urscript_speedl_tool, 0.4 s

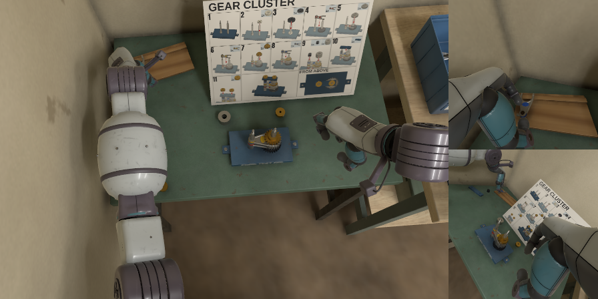R 238 789 277, 1 100 0, -53 1 85, 20, tips 25 30 134, 26 86 135, 9 54 93. L -241 946 560, 24 94 25, 73 0 -69, 17, tips 24 -32 133, 25 -85 135, 9 -54 93. Camera 1849, -1 95 33, 100 1 0

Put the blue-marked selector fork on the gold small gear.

speedl(in_tool([0.000, 0.000, 0.000, 0.00, 0.00, 0.00]), a=5) # right
rq_move(211) # right
set_thumb([0.000, 0.000, 0.000]) # right
set_index([0.000, 0.000, 0.000]) # right
set_middle([0.000, 0.000, 0.000]) # right
speedl(in_tool([-0.020, -0.032, 0.065, 0.00, 0.02, 0.01]), a=5) # left
rq_move(227) # left
set_thumb([0.000, 0.006, 0.002]) # left
set_index([0.001, -0.001, 0.002]) # left
set_middle([0.001, 0.000, 0.000]) # left
